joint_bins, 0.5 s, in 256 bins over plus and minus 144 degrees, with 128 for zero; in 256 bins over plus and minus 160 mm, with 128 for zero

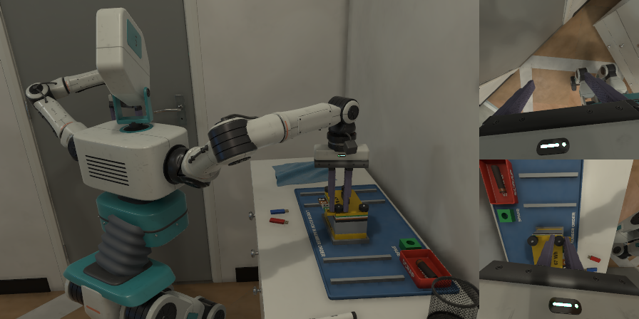R joints 48 137 -51 101 -60 90 132, 161 -608 117, 0 0 -100, -38 93 0, 23. L joints -12 117 39 114 -55 100 -141, 334 338 157, 0 0 -100, 0 -100 0, 128. Torso joints 202. Base. Camera -716 -867 610, 79 50 -37, 52 -85 -6

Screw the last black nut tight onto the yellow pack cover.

125 130 128 128 130 126 145 68 128 128 128 128 128 128 128 255 128 128 128 128
